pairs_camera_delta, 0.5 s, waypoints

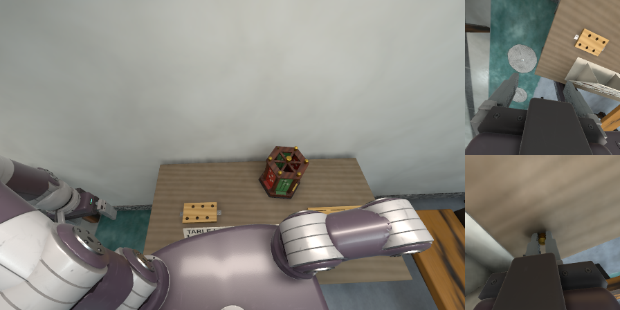R 333 476 886, 1 56 83, 96 23 -17, 15. L -422 193 609, 1 57 82, 98 -17 11, 94. Base. Camera 1019, 0 -56 -83

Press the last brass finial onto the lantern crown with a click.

R: position x=+4 y=-164 z=-20 rotation rx=+0.0 ry=+0.1 rz=+0.0 grip=-15 | L: position x=+0 y=-1 z=+1 | base forward=+0 left=+0 turn_left=+0.0
